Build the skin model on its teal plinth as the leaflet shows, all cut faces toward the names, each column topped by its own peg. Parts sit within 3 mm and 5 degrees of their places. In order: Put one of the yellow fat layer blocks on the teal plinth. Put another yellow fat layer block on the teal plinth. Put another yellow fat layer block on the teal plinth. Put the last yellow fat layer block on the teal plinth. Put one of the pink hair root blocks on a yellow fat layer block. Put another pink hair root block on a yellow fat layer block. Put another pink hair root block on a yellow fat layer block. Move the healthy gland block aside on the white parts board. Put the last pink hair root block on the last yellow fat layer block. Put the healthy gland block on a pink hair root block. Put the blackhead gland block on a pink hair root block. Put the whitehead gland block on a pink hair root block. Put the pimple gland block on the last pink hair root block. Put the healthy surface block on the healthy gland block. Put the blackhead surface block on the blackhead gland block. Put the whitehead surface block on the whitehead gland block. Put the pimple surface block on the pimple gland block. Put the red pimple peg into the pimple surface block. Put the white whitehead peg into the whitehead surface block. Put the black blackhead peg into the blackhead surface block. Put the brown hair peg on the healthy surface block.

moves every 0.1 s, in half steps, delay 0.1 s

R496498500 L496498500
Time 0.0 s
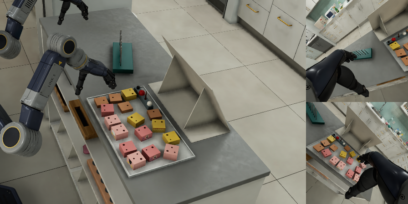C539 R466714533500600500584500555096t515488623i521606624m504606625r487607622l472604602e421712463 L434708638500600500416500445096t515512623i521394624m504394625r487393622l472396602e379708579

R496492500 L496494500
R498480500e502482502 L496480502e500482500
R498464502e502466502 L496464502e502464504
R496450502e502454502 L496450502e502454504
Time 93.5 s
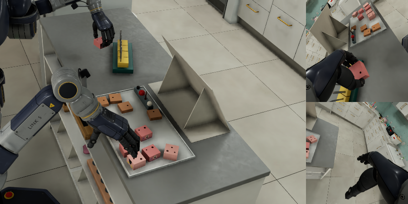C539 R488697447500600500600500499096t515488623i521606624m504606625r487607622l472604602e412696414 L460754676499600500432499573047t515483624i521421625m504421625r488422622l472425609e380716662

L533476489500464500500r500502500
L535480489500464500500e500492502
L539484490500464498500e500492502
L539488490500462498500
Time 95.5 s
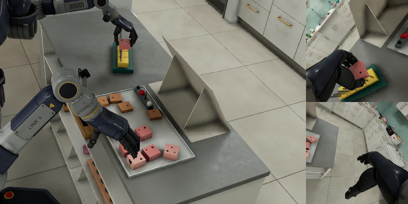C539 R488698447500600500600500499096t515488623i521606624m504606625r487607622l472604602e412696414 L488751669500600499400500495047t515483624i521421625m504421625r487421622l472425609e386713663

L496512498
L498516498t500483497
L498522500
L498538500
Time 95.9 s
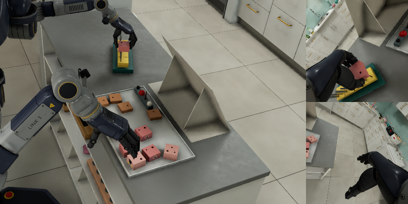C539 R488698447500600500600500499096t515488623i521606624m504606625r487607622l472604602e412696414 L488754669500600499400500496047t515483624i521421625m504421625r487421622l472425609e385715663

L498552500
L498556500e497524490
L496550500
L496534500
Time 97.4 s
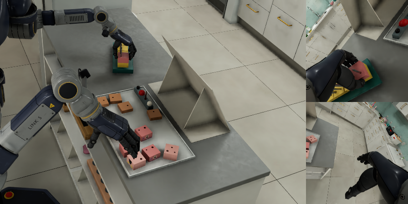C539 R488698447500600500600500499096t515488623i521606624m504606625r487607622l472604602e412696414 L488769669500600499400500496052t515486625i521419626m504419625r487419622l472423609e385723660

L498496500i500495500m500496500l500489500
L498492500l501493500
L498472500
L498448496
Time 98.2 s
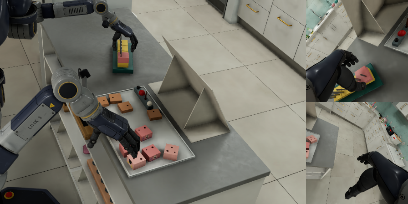C539 R488698447500600500600500499096t515488623i521606624m504606625r487607622l472604602e412696414 L488754666500600500400500495066t515494625i521413626m504413625r487412622l473411609e385715663

L510504388500492500500e522500502
L510510388500492500500
L508512390500490500500
L508514390500490500500
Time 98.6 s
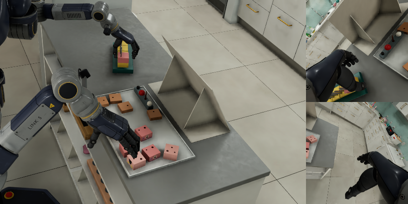C539 R488698447500600500600500499096t515488623i521606624m504606625r487607622l472604602e412696414 L490753643500600500401500489066t515494625i521413626m504413625r487412622l473410609e390715663

L508514390500492500500e565514492
L508516390500492500500e573512489
L508516390500490500500e584516480
L508514390500490500500e593518470
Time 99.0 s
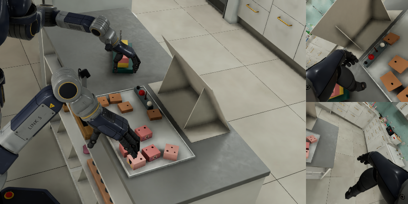C539 R488698447500600500600500499096t515488623i521606624m504606625r487607622l472604602e412696414 L492756620500600500402500482066t515494625i521413626m504413625r487412622l473410609e403719661

L510514390500492500500e596516465
L510516390500492500500e599516453
L508514390500490500500e600516441
L508514390498490500500e597514431
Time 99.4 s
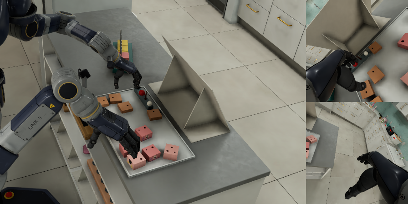C539 R488698447500600500600500499096t515488623i521606624m504606625r487607622l472604602e412696414 L494760596500600501403500476066t515494625i521413626m504413625r487412622l473410609e423722653

L508514392500490500500e591512422
L508514392500492500500e584510411
L508514390500492500500e575510406
L508516390500492500500e565508400
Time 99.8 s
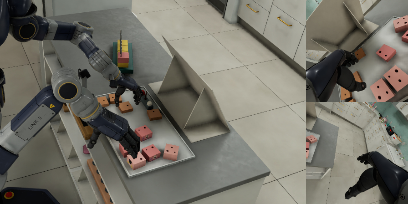C539 R488698447500600500600500499096t515488623i521606624m504606625r487607622l472604602e412696414 L496763572500600500405500469066t515494625i521413626m504413625r487412622l473410609e443725636

L508514392500492498500e556504397
L508514392500492498500e548500394
L508514392498492500500e538498391
L507514396498490500500e528494392
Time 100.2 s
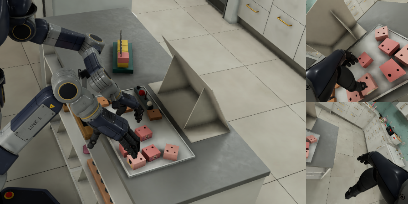C539 R488698447500600500600500499096t515488623i521606624m504606625r487607622l472604602e412696414 L499767548500600501407500462066t515494625i521413626m504413625r487412622l473410609e456726613

L506510414500492498500e518492409
L504506438500496498500e510494435
L501504470
L499500492
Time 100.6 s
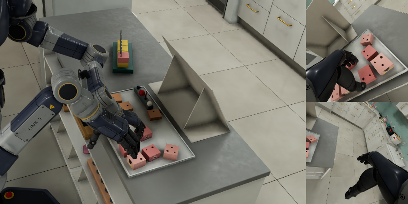C539 R488698447500600500600500499096t515488623i521606624m504606625r487607622l472604602e412696414 L500769528500600501410500457066t515494625i521413626m504413625r487412622l473410609e460724594

hold
L498498504498500500500
hold
hold
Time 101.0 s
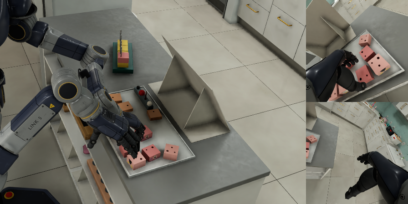C539 R488698447500600500600500499096t515488623i521606624m504606625r487607622l472604602e412696414 L500769527500600500410500457066t515494625i521413626m504413625r487412622l473410609e460725592

Le487524493
Le473548485
L498500502e468556481
Le466554477
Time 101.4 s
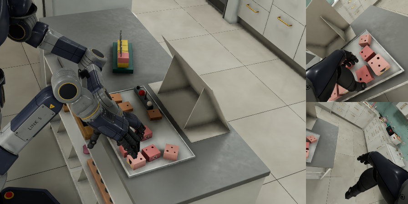C539 R488698447500600500600500499096t515488623i521606624m504606625r487607622l472604602e412696414 L500769527500600500410500457066t515494625i521413626m504413625r487412622l473410609e457730591

Le464550475
Le462546472
Le463542470
Le463536468
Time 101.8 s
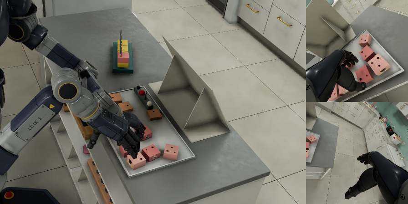C539 R488698447500600500600500499096t515488623i521606624m504606625r487607622l472604602e412696414 L500769527500600500410500457066t515494625i521413626m504413625r487412622l473410609e450741586

Le463532468
Le463528466
Le463526466
Le467520469
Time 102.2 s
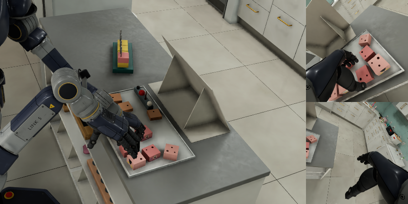C539 R488698447500600500600500499096t515488623i521606624m504606625r487607622l472604602e412696414 L500769527500600500410500457066t515494625i521413626m504413625r487412622l473410609e441748580

hold
hold
hold
L500512504
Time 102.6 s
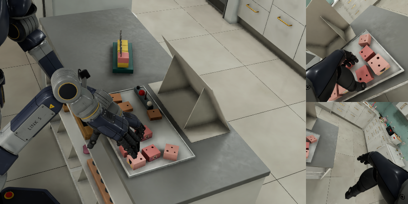C539 R488698447500600500600500499096t515488623i521606624m504606625r487607622l472604602e412696414 L500769527500600500410500457066t515494625i521413626m504413625r487412622l473410609e437751576

L498526504
L498536504
L498538502500500498500t500496500i500502500m500504500r500504500l500503500
L498534502t500488500i500510500m500511500r500511500l500511500
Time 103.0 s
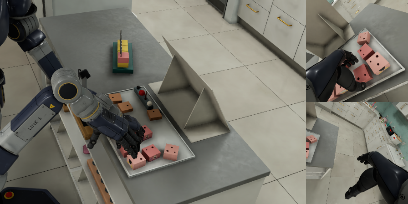C539 R488698447500600500600500499096t515488623i521606624m504606625r487607622l472604602e412696414 L501774528500600500410500457066t515494625i521413626m504413625r487412622l473410609e435752577

L496528502t500489500l500510500
L498516502t500496500i500504500m500505500r500505500l500504500
Lt500501500i500501500l500504500
Lt501489498i500506499m500503499r500502499
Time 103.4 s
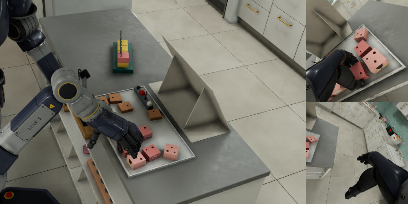C539 R488698447500600500600500499096t515488623i521606624m504606625r487607622l472604602e412696414 L500780528501600501410501457050t515486625i521421626m504421625r487422622l473421609e433754578

Lt501476496i500513498m500506499r500504499
Lt502468492i500516497m500508498r500505499
Lt501472493
Lt501473494i500516497m500509498l500503500
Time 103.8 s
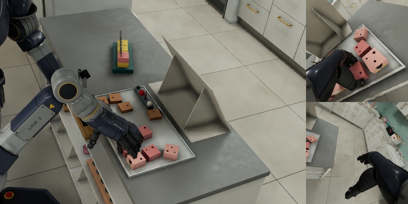C539 R488698447500600500600500499096t515488623i521606624m504606625r487607622l472604602e412696414 L500781528501600500410501457047t516484624i521422625m504422625r487423621l473424609e433754578

Lt500477495i500514497r501504500
Lt500480496i500512498m501508499r501503500
L498498504t499484497i500510499m501506499
Lt499486498i500508499m500505499
Lt499488498m500504499r500502500
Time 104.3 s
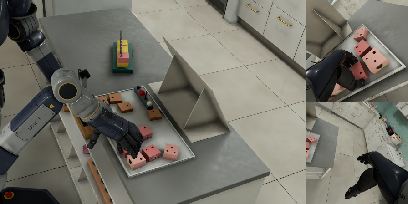C539 R488698447500600500600500499096t515488623i521606624m504606625r487607622l472604602e412696414 L500781528500600500410501457047t516484624i521422625m504423625r488423622l473427609e433754578

Lt499488498i499507499
hold
L498488502t500486498
L498468502t500483498i500509499m500505499r500503499
L499448516t500482497
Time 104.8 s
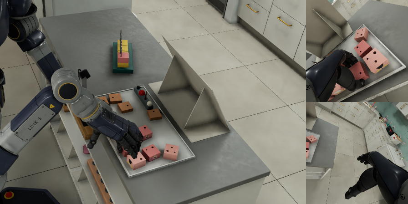C539 R488698447500600500600500499096t515488623i521606624m504606625r487607622l472604602e412696414 L500779528500600501410501457048t515485624i521423625m504423625r488423622l473427609e433754578

L496434542498502500500
L493438572500504500500r500502500
L489460595500506500500t500483498
L488478607500508500500
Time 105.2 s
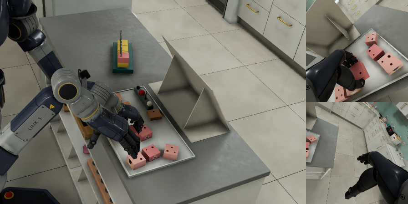C539 R488698447500600500600500499096t515488623i521606624m504606625r487607622l472604602e412696414 L500767539501600500409501459047t515485624i521423625m504423625r487423622l473427609e434754581

L488482609500508500500t500485498
L488480607500508500500
L488480607500508500500t500486498i500508499
L488482607502506500500
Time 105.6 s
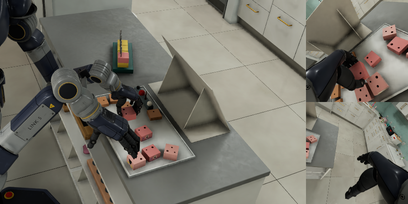C539 R488698447500600500600500499096t515488623i521606624m504606625r487607622l472604602e412696414 L498763562501600499406501465048t515485625i521423625m504423625r487423622l473427609e426760592

L488482607502506500500i500507499
L488482609500508502500m500504499
L488480609500508502500e483504533
L490480608500506500500
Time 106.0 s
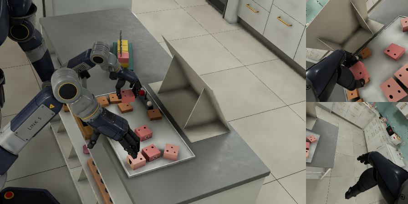C539 R488698447500600500600500499096t515488623i521606624m504606625r487607622l472604602e412696414 L496759582500600500405500469048t515485625i521423625m504423625r487423622l473427609e419762598

L490480608502506500500
L488480607502508500500
L488482609500508500500
L488482609500506500500
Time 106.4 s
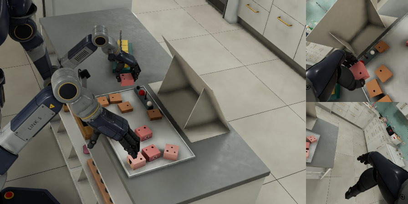C539 R488698447500600500600500499096t515488623i521606624m504606625r487607622l472604602e412696414 L494755609500600500403500475048t515485625i521422625m504423625r487423622l473427609e417762604

L488480609500506500500
L488480607500508498500
L488482607500508498500
L488482607500508500500
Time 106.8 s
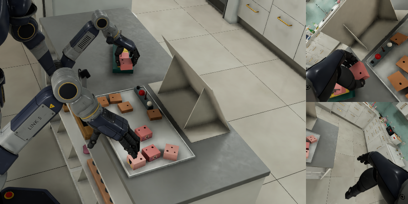C539 R488698447500600500600500499096t515488623i521606624m504606625r487607622l472604602e412696414 L492751632501600500402501481048t515485625i521422625m504423625r487423622l473427609e419759612

L488482607500506500500
L488486607502506500500
L488490609502508500500e505470557
L488492609500508500500
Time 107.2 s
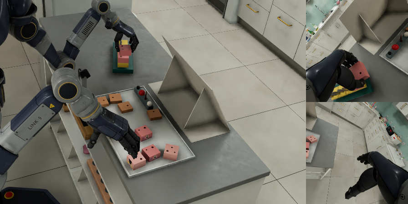C539 R488698447500600500600500499096t515488623i521606624m504606625r487607622l472604602e412696414 L490748656500600500401500486048t515485625i521422625m504423625r487423622l473427609e423754622

L488494609500506498500
L489500599500506498500
L491506581
L493510556502504500500
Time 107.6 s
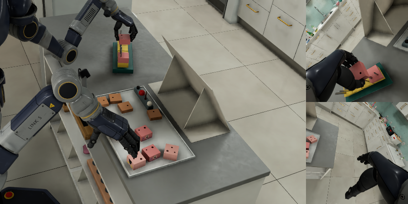C539 R488698447500600500600500499096t515488623i521606624m504606625r487607622l472604602e412696414 L488748678500600499400500492048t515485625i521422625m504423625r487423622l473427609e423746634

L496512526
L497510506
hold
hold
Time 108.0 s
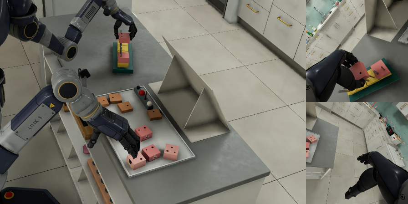C539 R488698447500600500600500499096t515488623i521606624m504606625r487607622l472604602e412696414 L487750684500600500400500493048t515485625i521422625m504423625r487423622l473427609e423744637

hold
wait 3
L498498496
hold
hold
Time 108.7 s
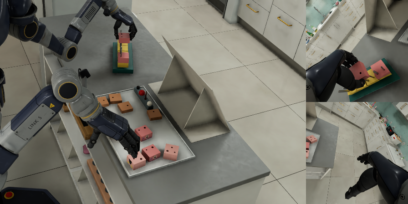C539 R488698447500600500600500499096t515488623i521606624m504606625r487607622l472604602e412696414 L487750683500600500400500493048t515485625i521422625m504423625r487423622l473427609e423744637

hold
L496504498500504500500
L494510497500508500500
L494514497
